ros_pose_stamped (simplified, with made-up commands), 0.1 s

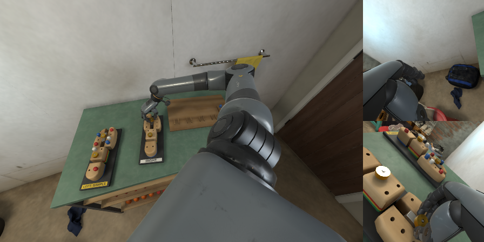R 536 -330 74, -2 -2 -100, 53 85 -3, 17, tips 16 29 123, 25 64 125, 6 63 124, -13 40 59. L 414 443 356, 0 0 -100, -100 0 0, 96, tips 17 13 122, 29 -106 123, 6 -107 125, -18 -107 121. Base. Head -52 50. Camera 97 -61 628, 39 -51 -77, -79 -61 0
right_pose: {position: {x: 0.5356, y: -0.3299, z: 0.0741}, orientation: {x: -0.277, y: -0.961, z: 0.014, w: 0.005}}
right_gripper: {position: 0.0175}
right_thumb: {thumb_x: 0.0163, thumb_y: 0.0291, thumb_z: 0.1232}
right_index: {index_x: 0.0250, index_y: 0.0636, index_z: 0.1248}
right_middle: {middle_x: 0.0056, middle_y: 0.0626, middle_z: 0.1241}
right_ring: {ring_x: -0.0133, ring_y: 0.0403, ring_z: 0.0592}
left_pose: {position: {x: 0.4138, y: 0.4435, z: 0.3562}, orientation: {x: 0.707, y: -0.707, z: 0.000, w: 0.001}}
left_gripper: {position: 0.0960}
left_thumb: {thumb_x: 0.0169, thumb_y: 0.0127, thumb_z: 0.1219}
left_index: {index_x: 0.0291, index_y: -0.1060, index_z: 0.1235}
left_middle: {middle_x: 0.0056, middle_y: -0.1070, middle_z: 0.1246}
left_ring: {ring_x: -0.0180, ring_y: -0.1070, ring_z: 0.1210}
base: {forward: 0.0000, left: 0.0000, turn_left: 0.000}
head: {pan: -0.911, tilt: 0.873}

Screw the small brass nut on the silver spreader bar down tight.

right_pose: {position: {x: 0.5352, y: -0.3328, z: 0.0720}, orientation: {x: -0.457, y: -0.889, z: 0.023, w: -0.014}}
right_gripper: {position: 0.0028}
right_thumb: {thumb_x: 0.0179, thumb_y: 0.0433, thumb_z: 0.1193}
right_index: {index_x: 0.0240, index_y: 0.0556, index_z: 0.1226}
right_middle: {middle_x: 0.0056, middle_y: 0.0550, middle_z: 0.1212}
right_ring: {ring_x: -0.0132, ring_y: 0.0408, ring_z: 0.0582}
left_pose: {position: {x: 0.4143, y: 0.4433, z: 0.3562}, orientation: {x: 0.707, y: -0.707, z: 0.000, w: 0.000}}
base: {forward: 0.0000, left: 0.0000, turn_left: 0.001}
